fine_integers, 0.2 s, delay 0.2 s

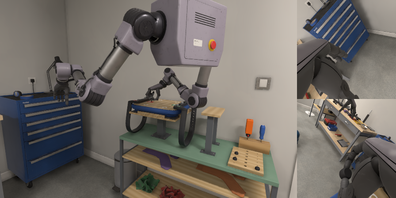R 437 -122 1052, 0 25 -97, 46 86 22, 10, tips 16 27 108, 22 61 110, 5 43 68, -12 41 61, -27 38 55. L 592 424 1066, 0 0 -100, -100 0 0, 96, tips 15 12 123, 26 -105 124, 5 -106 125, -16 -106 122, -40 -102 103. Base. Camera -519 555 1263, 81 -55 -17, -56 -83 2
43733,-12185,105201,-7317,-29684,-3749,1008,1559,2713,10832,2215,6119,10997,500,4323,6849,-1152,4126,6074,-2729,3841,5526,59224,42433,106587,-22214,22184,-3,9600,1504,1200,12308,2592,-10544,12443,500,-10620,12530,-1612,-10637,12167,-3973,-10203,10318,0,0,0

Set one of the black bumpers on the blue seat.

53804,-15199,103994,-8051,-30209,-1256,619,1622,2959,10755,2215,5819,10804,500,4324,6839,-1138,4129,6129,-2706,3848,5518,59234,42405,106582,-22223,22200,-12,9600,1500,1194,12310,2592,-10540,12445,500,-10616,12531,-1612,-10637,12167,-3972,-10201,10319,2,2,1
